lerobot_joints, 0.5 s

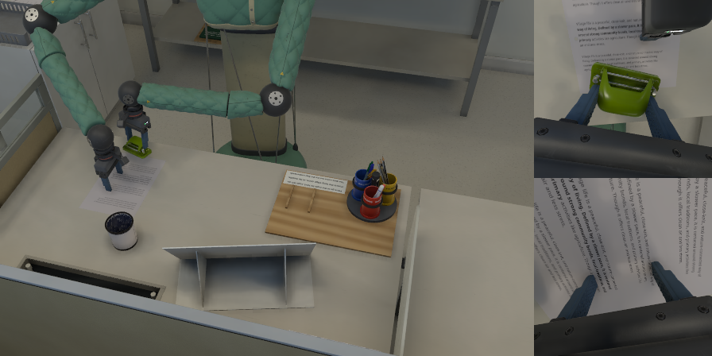R joints 49 62 -83 100 -116 65 143, 651 -432 13, 0 0 -100, 98 -19 0, 80. L joints 45 -5 -82 89 37 -94 60, 530 -359 94, 12 -5 -99, -46 -89 0, 65. Torso joints 836. Base. Camera 2026 310 1519, -68 -9 -72, -10 99 -3
{"right_j1.pos": 49.0, "right_j2.pos": 61.9, "right_j3.pos": -82.6, "right_j4.pos": 99.8, "right_j5.pos": -115.7, "right_j6.pos": 65.2, "right_j7.pos": 143.1, "right_grip.pos": 73, "left_j1.pos": 45.0, "left_j2.pos": -5.5, "left_j3.pos": -82.5, "left_j4.pos": 88.6, "left_j5.pos": 37.5, "left_j6.pos": -94.5, "left_j7.pos": 59.7, "left_grip.pos": 59, "t1.pos": 835.9, "forward.pos": 0.0, "left.pos": 0.0, "turn_left.pos": 0.0}

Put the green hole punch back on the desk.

{"right_j1.pos": 48.8, "right_j2.pos": 61.9, "right_j3.pos": -82.7, "right_j4.pos": 99.7, "right_j5.pos": -115.7, "right_j6.pos": 64.9, "right_j7.pos": 143.2, "right_grip.pos": 73, "left_j1.pos": 57.9, "left_j2.pos": -1.8, "left_j3.pos": -86.4, "left_j4.pos": 85.2, "left_j5.pos": 38.3, "left_j6.pos": -80.8, "left_j7.pos": 27.5, "left_grip.pos": 51, "t1.pos": 836.2, "forward.pos": 0.0, "left.pos": 0.0, "turn_left.pos": 0.0}
